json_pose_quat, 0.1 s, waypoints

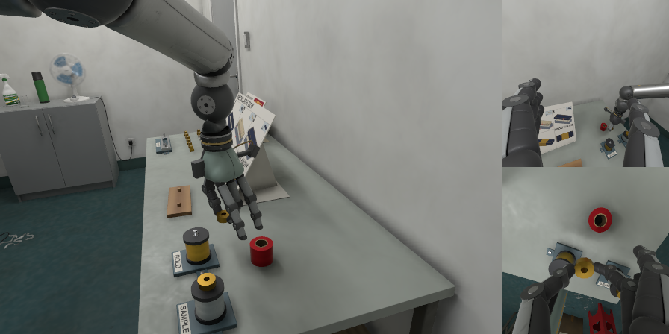R 493 -407 136, 1 0 -100, -8 -100 0, 24, tips 0 -24 144, 23 78 145, 0 18 146, -23 84 143. L 516 -43 613, 59 -79 -15, -80 -60 2, 126, tips 0 76 145, 23 -74 147, 0 -74 147, -23 -74 147. Base. Camera 131 -853 476, 65 65 -39, 69 -72 -5
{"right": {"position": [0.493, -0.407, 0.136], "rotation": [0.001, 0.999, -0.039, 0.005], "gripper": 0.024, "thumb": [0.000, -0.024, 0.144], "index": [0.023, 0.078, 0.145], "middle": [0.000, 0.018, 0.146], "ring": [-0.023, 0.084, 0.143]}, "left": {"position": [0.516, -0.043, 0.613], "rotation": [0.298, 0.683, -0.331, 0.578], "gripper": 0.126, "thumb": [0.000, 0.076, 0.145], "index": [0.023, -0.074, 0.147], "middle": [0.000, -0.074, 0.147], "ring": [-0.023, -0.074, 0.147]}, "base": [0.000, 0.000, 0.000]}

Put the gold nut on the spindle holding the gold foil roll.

{"right": {"position": [0.473, -0.371, 0.146], "rotation": [0.000, 0.988, 0.152, 0.005], "gripper": 0.010, "thumb": [0.000, -0.013, 0.141], "index": [0.023, 0.079, 0.145], "middle": [0.000, 0.001, 0.140], "ring": [-0.023, 0.082, 0.144]}, "left": {"position": [0.515, -0.043, 0.614], "rotation": [0.298, 0.683, -0.331, 0.579]}}
